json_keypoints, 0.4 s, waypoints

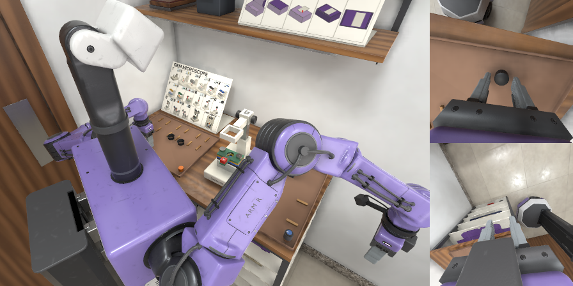R 531 -389 172, 0 0 -100, -98 -22 0, 36. L 241 550 38, 0 0 -100, -34 94 0, 46. Base. Camera 6 -408 812, 43 64 -64, 83 -56 0
{"right": {"points": [530.7, -389.2, 291.8, 557.9, -383.4, 171.8, 503.5, -395.4, 171.8]}, "left": {"points": [240.7, 549.5, 157.8, 229.6, 580.5, 37.8, 252.1, 518.8, 37.8]}, "base": [0.0, 0.0, 0.000]}

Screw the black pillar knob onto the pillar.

{"right": {"points": [531.0, -389.4, 291.5, 558.1, -383.6, 171.5, 503.7, -395.6, 171.5]}, "left": {"points": [240.2, 549.4, 140.3, 229.5, 580.4, 20.3, 252.0, 518.7, 20.3]}}
